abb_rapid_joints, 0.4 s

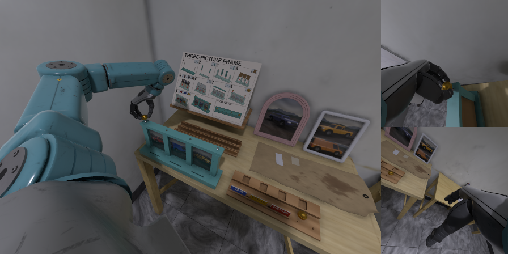R joints 64 90 -47 139 69 -73 53, 396 -334 283, 0 0 -100, 100 0 0, 96, tips 15 -12 123, 21 106 124, 4 106 125. L joints 128 85 -129 90 72 -112 145, 317 624 212, 1 0 -100, 81 -59 1, 19, tips 17 -32 123, 24 -67 124, 5 -67 124. Torso joints 318. Base. Head 51 39. Camera 118 66 606, 49 60 -63, 77 -64 0
T_ROB_R: MoveAbsJ [63.9,89.7,-47.3,139.2,68.6,-72.9,52.6], vmax, fine, tool0;
T_ROB_R: g_MoveTo 96.0;
T_ROB_R: Set_thumb [15.1,-12.0,123.1];
T_ROB_R: Set_index [21.2,105.6,124.2];
T_ROB_R: Set_middle [4.1,106.3,125.3];
T_ROB_L: MoveAbsJ [127.6,84.7,-129.5,89.6,72.4,-112.0,145.3], vmax, fine, tool0;
T_ROB_L: g_MoveTo 19.4;
T_ROB_L: Set_thumb [16.7,-32.5,122.7];
T_ROB_L: Set_index [24.2,-66.6,124.3];
T_ROB_L: Set_middle [4.9,-67.1,123.6];
Set_torso [318.4];
Set_base [0.0,0.0,0.0];
Set_head [50.6,39.4];

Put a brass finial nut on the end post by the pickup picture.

T_ROB_R: Set_thumb [15.0,-12.0,123.1];
T_ROB_R: Set_index [21.2,105.6,124.3];
T_ROB_R: Set_middle [4.0,106.3,125.3];
T_ROB_L: MoveAbsJ [126.9,84.3,-129.7,89.4,72.4,-111.1,145.7], vmax, fine, tool0;
T_ROB_L: g_MoveTo 4.5;
T_ROB_L: Set_thumb [17.4,-45.2,118.0];
T_ROB_L: Set_index [22.8,-61.1,122.6];
T_ROB_L: Set_middle [5.3,-60.3,121.0];
Set_base [-0.1,0.0,0.0];
